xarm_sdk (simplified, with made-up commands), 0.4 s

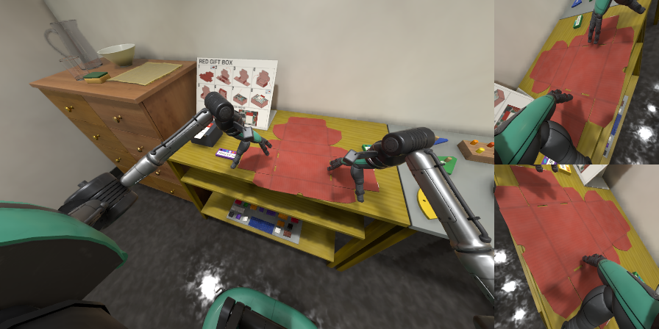R 554 -117 765, -23 -15 -96, 82 51 -28, 96, tips 15 -12 123, 25 133 108, 4 153 102, -18 145 98, -38 123 85. L 519 205 815, -19 13 -97, -82 52 23, 96, tips 15 12 123, 25 -125 114, 4 -153 102, -18 -147 96, -37 -120 89. Base. Camera 169 33 1222, 60 30 -74, 37 -92 -8
right.set_servo_cartesian([554.0, -116.9, 764.6, -164.0, 0.2, 121.9])
right.set_gripper_position(850)
right.move_thumb(15.2, -12.2, 123.0)
right.move_index(25.4, 133.0, 108.2)
right.move_middle(4.4, 153.3, 101.9)
right.move_ring(-17.9, 144.7, 97.5)
right.move_little(-38.3, 123.3, 84.6)
left.set_servo_cartesian([519.4, 204.7, 814.7, 166.8, 0.4, -122.6])
left.set_gripper_position(850)
left.move_thumb(15.1, 12.2, 123.0)
left.move_index(24.9, -125.3, 114.2)
left.move_middle(4.5, -153.5, 101.8)
left.move_ring(-18.2, -146.8, 95.5)
left.move_little(-36.8, -120.3, 89.1)
base.move(0.0, 0.0, 0.0)

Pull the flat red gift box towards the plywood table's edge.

right.set_servo_cartesian([553.9, -116.9, 764.6, -164.0, 0.1, 121.9])
right.move_thumb(14.9, -12.0, 123.1)
right.move_index(26.2, 137.8, 103.5)
right.move_middle(4.4, 153.2, 101.8)
right.move_ring(-17.8, 144.5, 97.7)
right.move_little(-37.9, 123.8, 84.8)
left.set_servo_cartesian([551.4, 165.2, 764.4, 164.2, 0.0, -129.9])
left.move_thumb(15.0, 12.0, 123.1)
left.move_index(25.4, -130.4, 110.1)
left.move_middle(4.5, -153.5, 101.7)
left.move_ring(-18.4, -147.9, 93.9)
left.move_little(-37.9, -123.6, 84.8)
base.move(0.0, -0.1, 0.0)
